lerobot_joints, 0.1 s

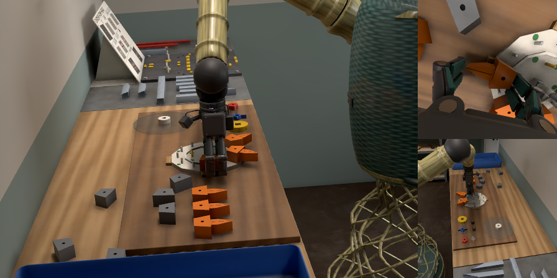R joints 124 4 59 108 -62 -57 84, 576 184 47, 2 0 -100, 5 -100 0, 91. Torso joints 552. Camera 558 1701 704, 2 -93 -36, -100 0 -6
{"j1.pos": 124.1, "j2.pos": 3.5, "j3.pos": 59.2, "j4.pos": 108.1, "j5.pos": -61.7, "j6.pos": -56.8, "j7.pos": 83.6, "grip.pos": 81, "t1.pos": 552.4}

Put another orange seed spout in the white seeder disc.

{"j1.pos": 124.9, "j2.pos": 3.9, "j3.pos": 59.6, "j4.pos": 108.2, "j5.pos": -60.8, "j6.pos": -57.4, "j7.pos": 83.2, "grip.pos": 81, "t1.pos": 552.4}
